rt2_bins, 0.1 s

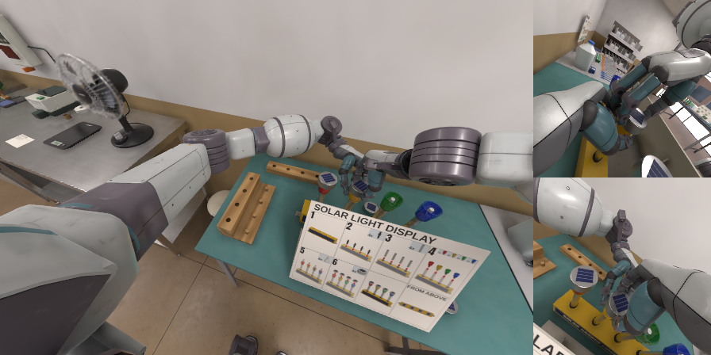R 579 -130 265, -1 1 -100, 99 16 -1, 47, tips 20 23 153, 35 93 155, 8 89 154. L 590 -124 223, -89 -11 -44, -12 99 0, 21, tips 22 -30 153, 23 -86 155, 9 -56 79. Base. Camera 159 27 691, 62 23 -75, 35 -94 0

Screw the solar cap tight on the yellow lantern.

0 128 128 128 127 128 87 185 128 128 128 128 128 128 128 128 128 128 128 128 128 128 128 243 128 128 128 128 128 128 128 128 128 128 128 128
